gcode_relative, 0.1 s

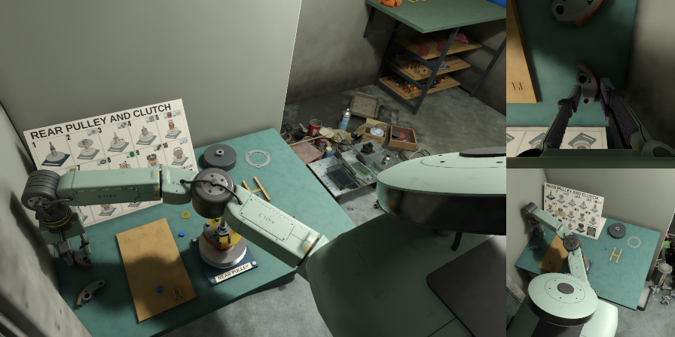R 661 522 878, -1 0 -100, 1 100 0, 32. Base. Camera 51 379 1699, 60 -37 -71, -46 -88 7

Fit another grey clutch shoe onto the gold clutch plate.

G91 G1 X0.0 Y0.0 Z0.0 A0.0 B0.0 C0.0 S19.4
